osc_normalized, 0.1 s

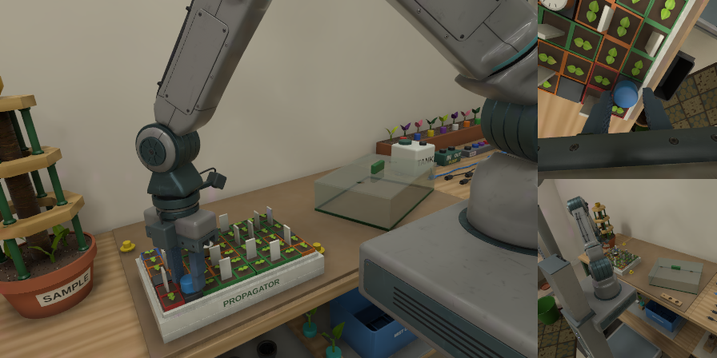R 337 429 875, 0 3 -100, -87 -49 -1, 36. Camera -148 527 1206, 83 -45 -34, -50 -86 -7

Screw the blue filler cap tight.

[0.002, -0.007, 0.002, 0.000, -0.002, 0.259, 0.35]
